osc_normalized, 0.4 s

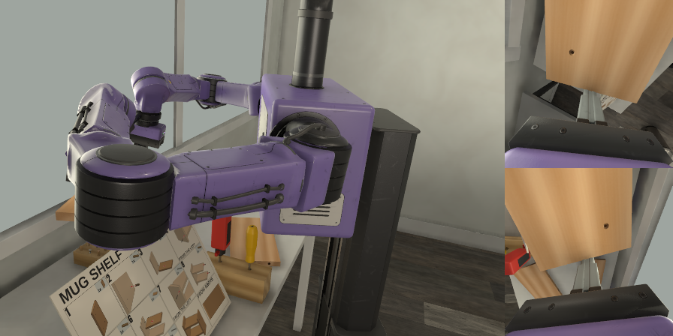R 421 -162 1084, 16 -3 -99, 98 -8 17, 0. L 441 115 1084, 17 2 -99, -98 7 -17, 0. Base. Camera 192 819 1458, -5 -94 -34, -100 3 7

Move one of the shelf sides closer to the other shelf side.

[0.000, 0.000, 0.000, 0.000, 0.000, 0.000, 1.00, 0.000, 0.000, 0.000, 0.000, 0.000, 0.000, 1.00, -0.037, 0.000, 0.046]
